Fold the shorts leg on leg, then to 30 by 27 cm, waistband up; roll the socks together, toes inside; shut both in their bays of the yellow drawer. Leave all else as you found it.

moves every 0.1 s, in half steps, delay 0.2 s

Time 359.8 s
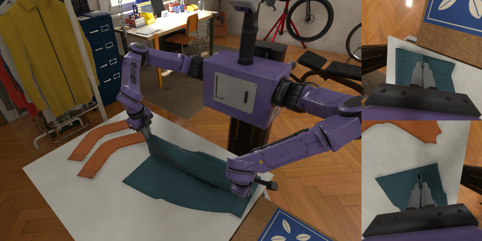C537 R458654430515597517557478579006e446593505 L552677374527591530446540426006e613588367

R479542466505502496500 L489520483508500494500e468522493
R479542466505500496500 L491516487506500495500e474520494
R477540467503500497500 L494512490506500495500e478518495
R476542465503500497500 L495512491506500495500
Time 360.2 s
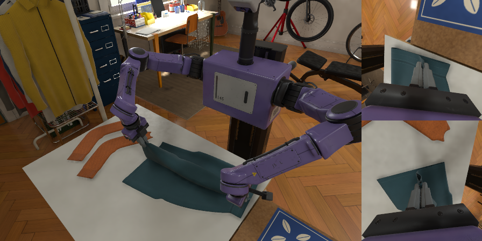C537 R454661425517596520557474578006e447596498 L550681371531589535448546428006e606591366

R476542465503500497500 L495510491
R476542465505500496500 L495510491505500496500
R476542465505500496500 L495508491503500495500
R477542467505500496500 L495508491503500495500
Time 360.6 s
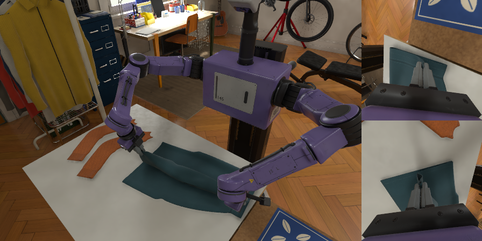C537 R450669419519595522556470577006e448601489 L549683370533587538449550430006e602594365

R477542467505500496500 L496508495505500496500
R477542467 L496508495505500496500
R477544467503500497500 L499506496505500496500
R477542464503500497500 L499504496505500496500
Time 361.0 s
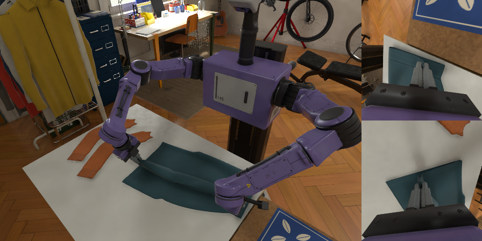C537 R446675414522594525555467576006e451606480 L548684369535585540450553431006e599596365

R477542467505500496500 L500504497505500496500
R480538470 L499502498505500496500
R482532476503500497500 L499502498505500496500
R486526480 L500500500
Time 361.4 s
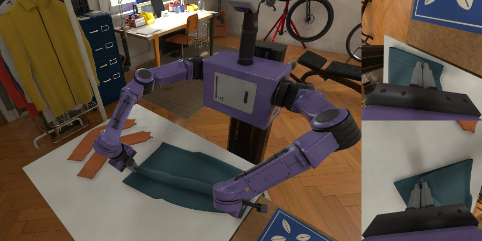C537 R443681409524593527555464575007e455611473 L548685368537583541451555432006e598597365

hold
hold
R499502498500500500500
R499500498
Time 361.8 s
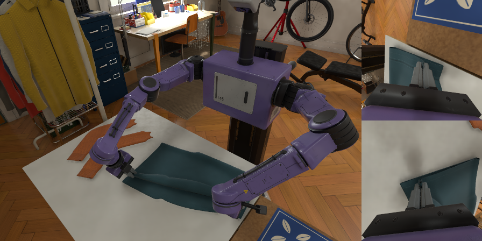C537 R441685406525593528554463575007e460617466 L548685368538582543452557433006e596597365

hold
hold
hold
hold
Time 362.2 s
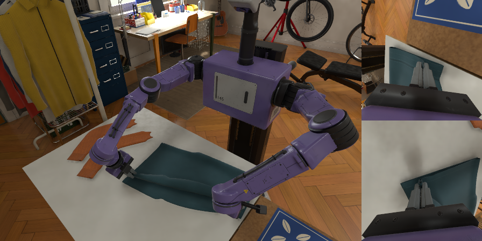C537 R441685406525593528554462575007e461618465 L548685368538582543452557433006e596597365

R500500500497500503513 L499500498495500504514
R499500498494500505500 L497500497491500508500
R496498498489502509500e473486531 L496500495483500514500e513492500
R493498495488502513516 L495498494477500519516
R492498491482502516500 L494498492473500523500e550484500
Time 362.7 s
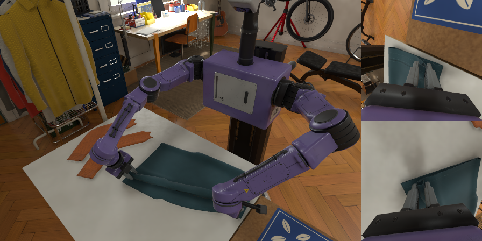C537 R441685405524593527555465576020e459616467 L547685368536584541451554432020e598596365

R490496488480500517500 L492498488470500526500
R489498483479500518500 L489500483468500527500
R487498479479500518500 L486500480468500530500
R483500477480500517500 L483498480471500528500
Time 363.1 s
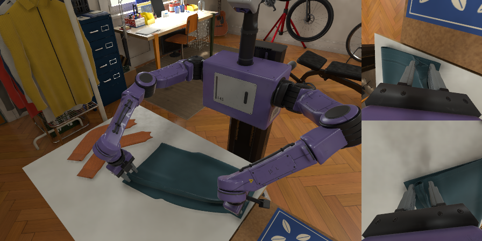C537 R440685404516597518558476578036e455613473 L547685366526593528446538425036e606594365

R481500474482500516500 L482498479474500525500
R478500471485500513500e497506503 L482500476477500519500
R478500469488500510500 L481502472482500516500
R477502467489500509500 L477502467483500514500
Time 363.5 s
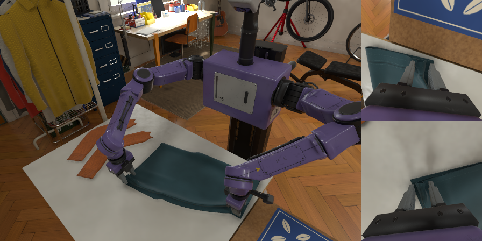C537 R437685401507599508560490580036e453611475 L544685363512599513442517421036e612592366

R477502467489500509500 L476500465485502513500e509508498
R477502467489500509500 L477500467486500512500
R477498470489500509500 L478498469489500509500
R478494471489500509500 L478494471
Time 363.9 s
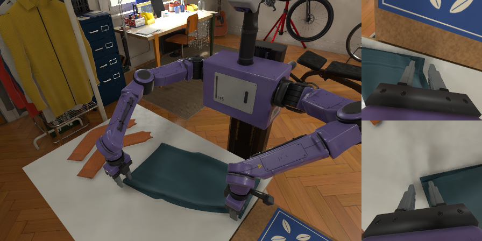C537 R434685396502600503560496580036e454612474 L541685359505600505441507420036e613592366

R479490473491500511500 L479490473
R482488476492500509500 L481486474
R483486477491500508500 L482484476
R487486482492500506500 L486484480
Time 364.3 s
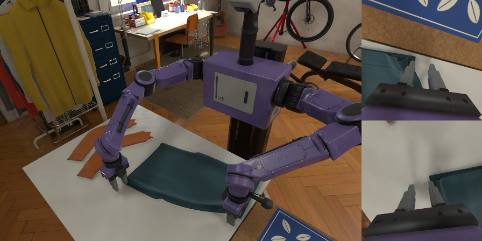C537 R430685391498600497560504580036e456613472 L538684354501600500441501420036e612593366

R493488485494500505500 L489488483
R495492491 L492492491
hold
R499498498498500501500 L499498498
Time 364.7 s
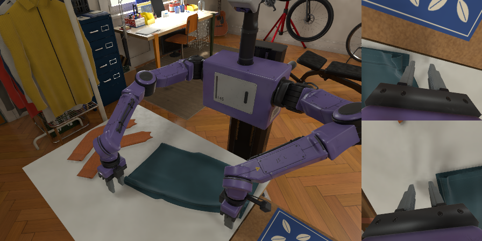C537 R428683388494600493560509580036e457612471 L535682351501600500441501420036e610593366

hold
hold
hold
hold
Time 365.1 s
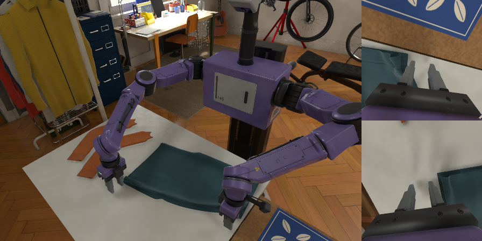C537 R428682388493599492560510580036e457612471 L535682350501600500440501420036e609592366

Re496516501
Re492530506
R500500500e494540508 Le500500500
Re495546507
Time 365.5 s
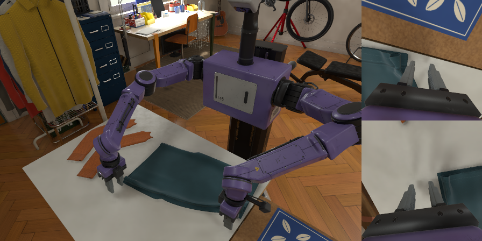C537 R428682388493599492559510580036e456614471 L535681350501600500440501420036e609592366

Re497544503
Re500544506
R501498502500500500516e501540504 L500498500500502500516
R515494503500506500500 L500496500500506500500
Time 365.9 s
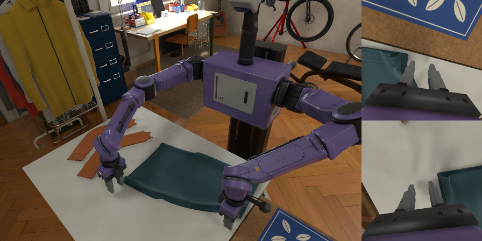C537 R428682388493599492559510580036e456619472 L535682350501600500440501420036e609593366

R532490504502512499500 L500496503500512500500
R558484506500522497500 L500492503500518500500
R579478506502528496500 L500490506500526500500
R596474507502536496500 L500486506498530501500
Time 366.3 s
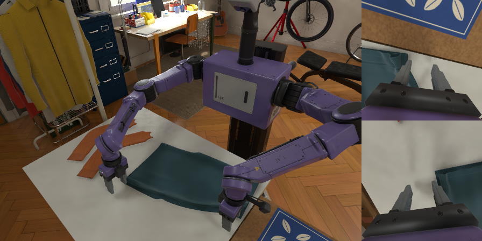C537 R431681388493599493562510578052e455623473 L534681350501600500438501422052e609592366

R607470508503538495500 L499486508500534503500e514508498
R614472510503542495500 L501486507501536502500
R617474511505542493500 L501486507500538500500
R618476509505542493500e505476490 L502488509500538500500
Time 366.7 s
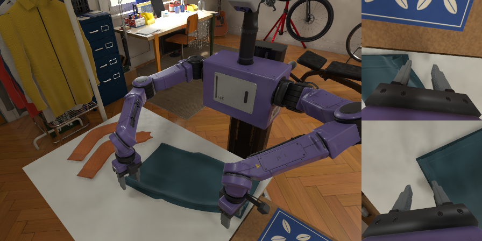C537 R445677389494600494576508565052e453621476 L534679351500600500426500433052e610592366

R618478509503542492500e507478486 L501488510500538500500
R621482509502542493500e510478487 L501490510500538500500
R618484509502544493500e513472481 L502492511500538500500
R620488508503544495500e517472477 L502494511500538500500
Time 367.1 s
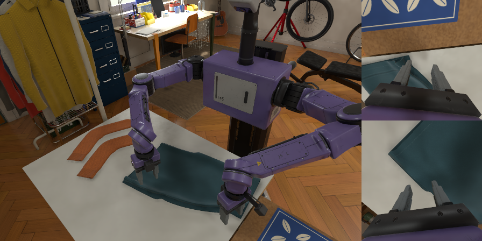C537 R466673390496600497590505543052e454616475 L535677353500600500412500452052e612593365

R618490509505542493500e520472475 L503496510500538500500
R618494509503542495500e524478469 L503498510500538500500
R617496508503540495500 L503500513500538500500
R617500508502538496500 L503500513500540500500
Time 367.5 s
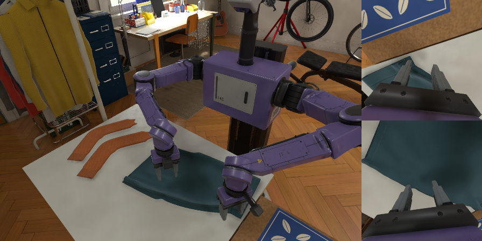C537 R484671392499600499598502521052e457611471 L535676354500600500404500471052e614595365

R617500508500538497500 L503500513500540500500
R619502506499536498500e535480464 L506500513500540500500
R616504506500536500500e543484458 L507500515500540500500
R616506506500536500500 L506502516500540500500
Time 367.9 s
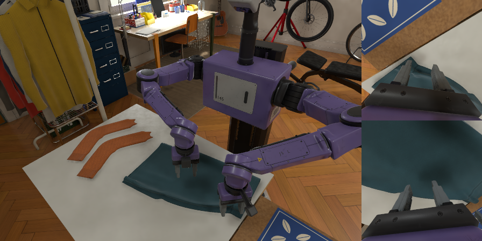C537 R500671393500600500600500503052e460609467 L535676356500600500400500490052e615595365

R616508506500536500500 L506502516500540500500
R616508506499536498500 L507504518500540500500
R619510506499536498500e560488456 L508504519500540500500
R619512506499536498500 L510504521500540500500
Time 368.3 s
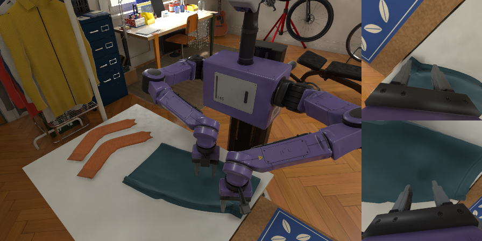C537 R521672393499600500598500481052e470604458 L537677359500600500401500515052e616596365

R619516506502536499500 L510506521500540500500e514516498
R616518506502536499500e574500458 L510506521500540500500
R616520506500536500500e577504461 L510508521500540500500
R612520504499534498500e575508465 L510508521500540500500
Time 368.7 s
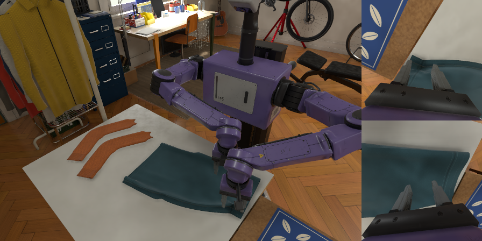C537 R539675394500600500592500462052e481603451 L538677362500600500407500536052e618598365

R605520505499532498500e576504469 L510510521500536500500
R588518504499528498500e566506475 L507508518500530500500
R569516504499522498500 L506506513500524500500
R544510502
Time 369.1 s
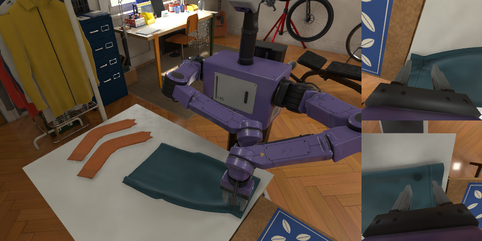C537 R555677395500600500585500447052e490604447 L539679365500600500415500553052e620600364

R523506502
R508502501500502500500
L498500501500502500500
hold
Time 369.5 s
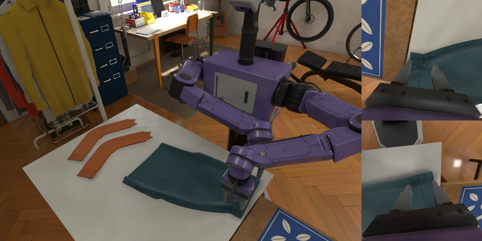C537 R562679395500600500581500441052e497604445 L540679366500600500420500559052e620600364

L501500502
hold
R498500501500500500503 L501502502500500500503
R498504501 L501506502
R498512501 L503512503500498500500
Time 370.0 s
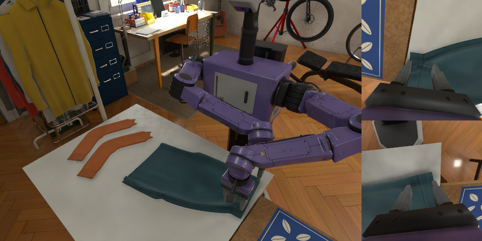C537 R562679395500600500580500441052e497604445 L540679366500600500420500560052e621600364

R500520503 L505520506
R500526503500498500500 L508526509
R501530504 L509530511500498500500
R500532506 L510530512
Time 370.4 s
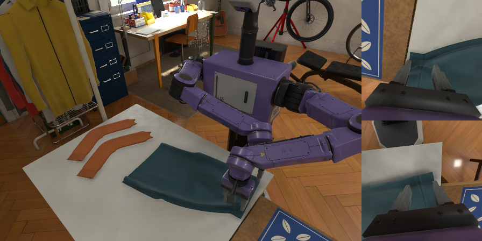C537 R562681395500600500580500441055e497605445 L541681366500600500420500559055e621601364

R498530504e499516498 L509528511500498500500
R500524503500498500497e499518498 L506522508
L504516505500498500497
hold
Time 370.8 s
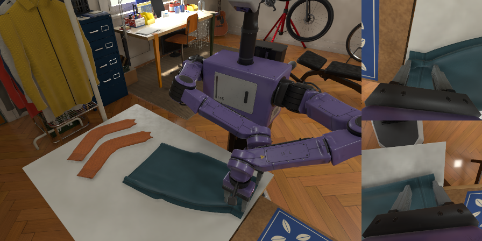C537 R562686396500600500581500441055e497608444 L542686368500600500419500559055e621603364

hold
hold
hold
R500500500499500498503
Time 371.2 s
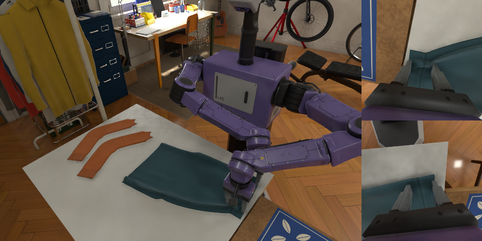C537 R562687396500600500581500442052e497609444 L543687369500600500419500558052e621603364

L498500501501500502503
R498500501500500500497
hold
L500500500500500500497
hold
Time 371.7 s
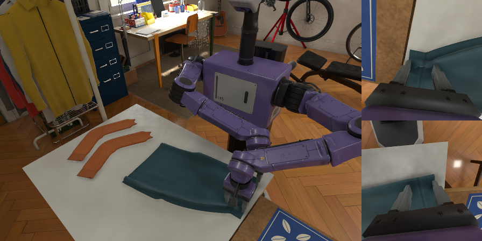C537 R562687396500600500581500442052e497608444 L542687369500600500419500558055e621603364

hold
hold
R500502500500500500503 L500502500
L500504500
R500504500 L500506500500500500503
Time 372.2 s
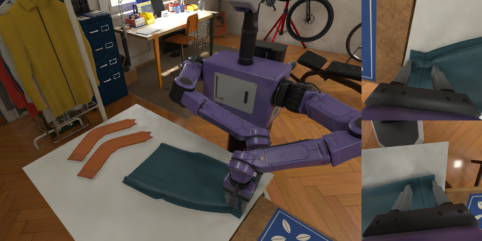C537 R562687396500600500581500442053e497608444 L542687369500600500418500558052e621603364

R499504498500500500497
R499506498
R500506500 L500504500500500500497
R500508500
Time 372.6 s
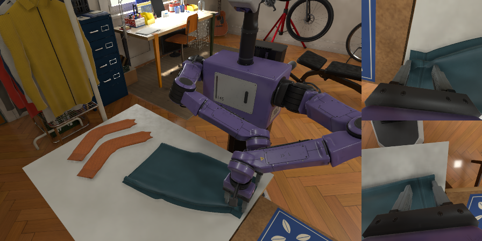C537 R562688396500600500581500442052e497609444 L542688369500600500418500558055e621603364

hold
R500506500 L498506501
R500506500500500500503
hold
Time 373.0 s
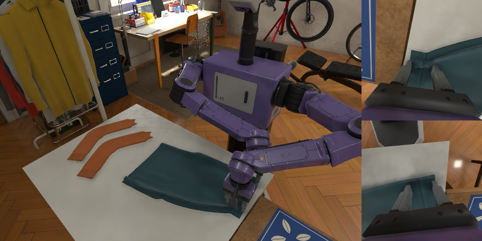C537 R562689396500600500581500442052e497609444 L543688369500600499418500558052e621603364

L500504500503500500503
hold
L500506500
L500506500500500500497
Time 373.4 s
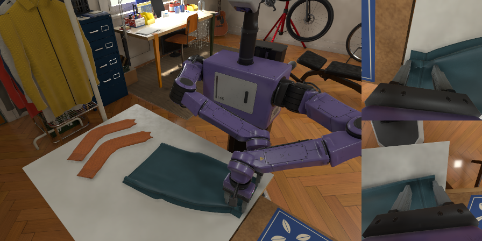C537 R562689396500600500581500442054e497609444 L542688369500600500419500558055e621603364

hold
hold
hold
hold
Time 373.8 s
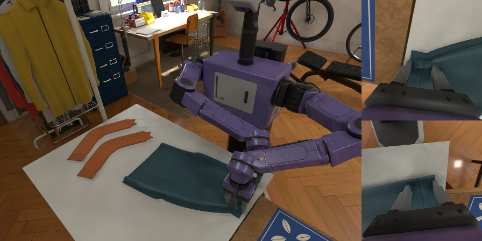C537 R562689396500600500581500442054e498609444 L543688369500600500419500558052e620603364

hold
R500506500499500498490 L500506500501500502494
R500506500499500498490
hold
R500504500500500500500
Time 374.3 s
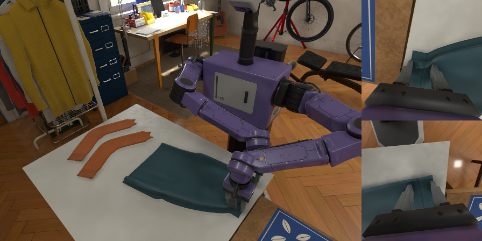C537 R562689396500600500581500442045e497609444 L543688369500600499419500558046e621603364

R500504500500500500494 L500506500503500500492
R500506500
hold
L497506500500500500500
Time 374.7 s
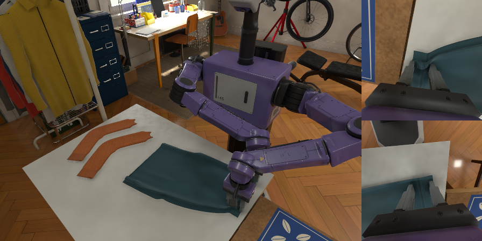C537 R562689396500600500581500442039e497609444 L543688369500600500419500558039e621603364

R502504499500500500492 L499506498500500500492
hold
R502506499
hold
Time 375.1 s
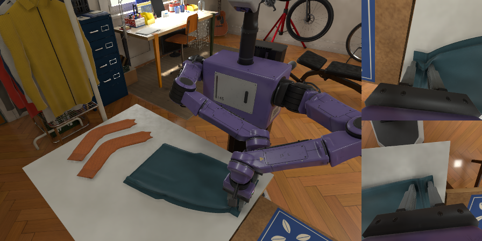C537 R561689396499600500581500442032e497609444 L543688369500600500419501558032e620603364

R502506499500500497492 L500506500501500502493
hold
hold
hold
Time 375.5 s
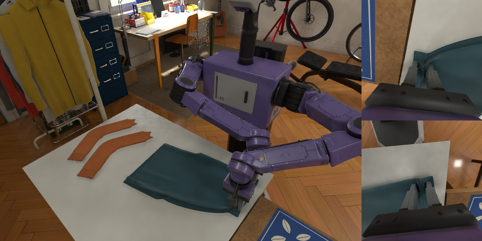C537 R562689396500600500581500442025e498609444 L543688369500600500419500558026e620603364

R502504499500500500492 L497506500500500500491
hold
R500506500 L499508498
hold
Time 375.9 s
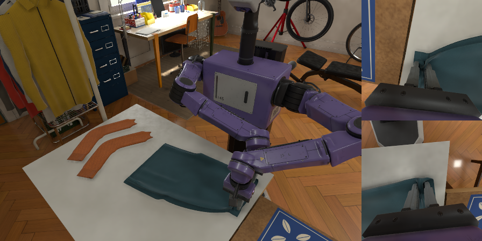C537 R562689396500600500581500442018e497609444 L543688369500600500419500558018e620603364

R500506500502500499491 L499506498501500502491
R500506500502500499491 L499506498501500502491
R502506499502500499494 L499508498501500502494
R502506499500500500494 L500506497500500500495
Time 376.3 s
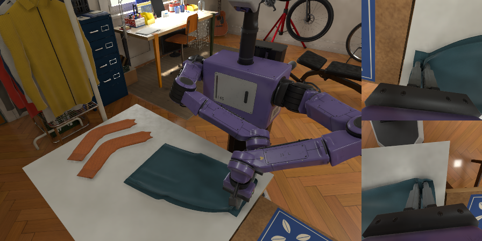C537 R561689396500600500581500442012e497609444 L542688369500600500419500558010e621603364

R502508499500500500495
R500506500500500500495
R500506500502500499495
hold
hold
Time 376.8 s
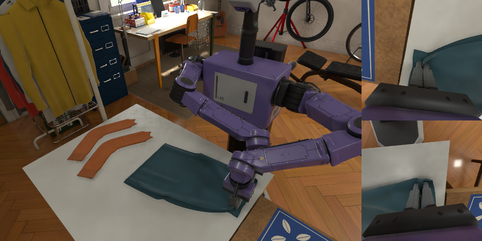C537 R561689396500600499581500442011e497608444 L543688369500600500419500558006e621603364

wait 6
R502502499 L500500494500498500530
R503498500 L501494492501498502500
R503492500498498501500 L504488489506498508500
R501484502 L505482488513500515500
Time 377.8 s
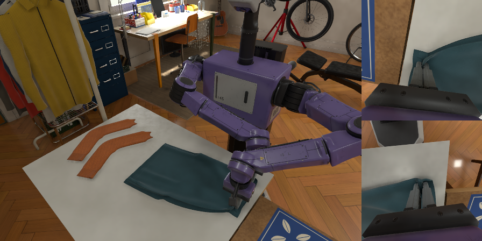C537 R561688396500600500581500442011e497609444 L543688369500600500419500558006e621603364

R503476503495500504500 L511480485519500523500
R502470506495500504500 L515478484523500530500
R501466504494500505500 L520482486527500532500
R500464503494500505500e497476505 L521484485529500533500
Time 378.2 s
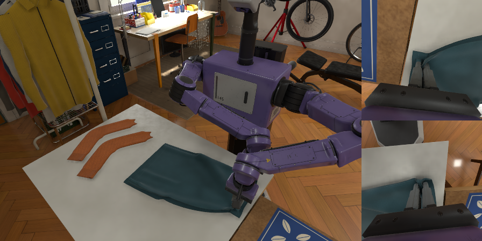C537 R562687396499600499582500442011e497607444 L543686368494600506419492558023e626604365

R500464503494500505500 L520486486529500533500
R500466503495500504500 L520490486529498533500
R498468504495500504500 L518496490529498533500
R500470503495500504500 L516498491529500533500
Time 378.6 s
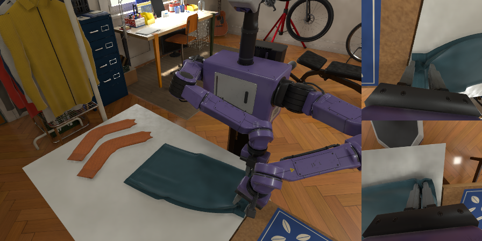C537 R562680397496600495581500442010e497601445 L547683365475594522423467554036e641610370

R500470503495500504500 L516500491529500533500
R500472503495500504500 L515502490527500532500
R500474503497500505500 L513506491527500532500
R498476501497500505500 L512508492525500529500
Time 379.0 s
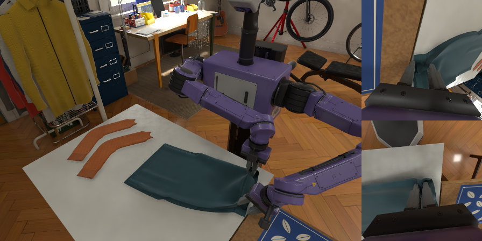C537 R562676397494600492581500442011e498597446 L549682364459584536431445547036e648614373

R500480500495500504500e503488503 L510508494522500526500
R500484500e498496501 L509508495517500520500
hold
L503502500505500506500
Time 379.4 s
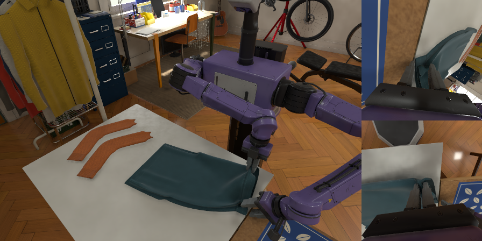C537 R561672397491599490581501442011e498595447 L551683362447571547441430539036e650616375

L500500500
hold
hold
hold
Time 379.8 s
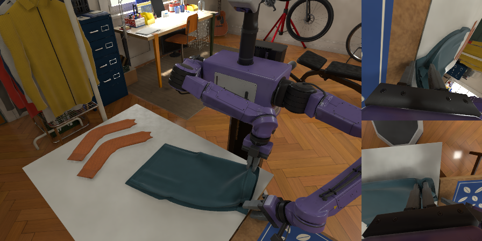C537 R561671397491599490581501442011e498595447 L552684362444567549443426536036e650617375

R498498501 L505494503501500502540
R500494503 L509488508
R500492503 L520486512504500502500
R503492497501500502500 L534494513506500500500
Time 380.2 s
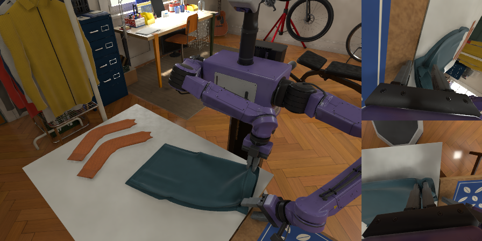C537 R561671398491599490581501442010e498595447 L551682363443566550445425536066e650617375

R506490495 L538486520507500502500
R504486499500500503500 L533482529508500503500
R500486503 L524482535
R498488504 L518486537505500503500
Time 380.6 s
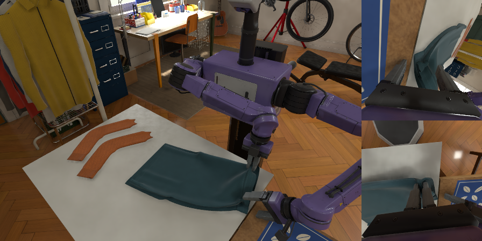C537 R562670397491599490581502442011e498594447 L556680365442563551446423534076e656618379

R498492501 L516494537
R500492500 L514500538
L511502543501500502500
R500494500 L506502547501500502500
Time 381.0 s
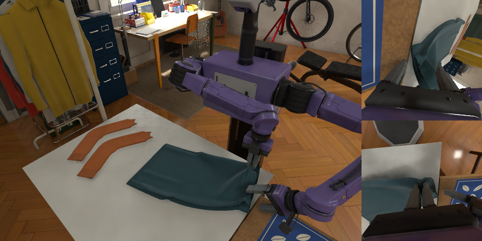C537 R561668398490599489581502442010e498593447 L559678371441561552447422533076e660619383

R500494500 L502504548
L498508547
L497508539501500502500
L496508532
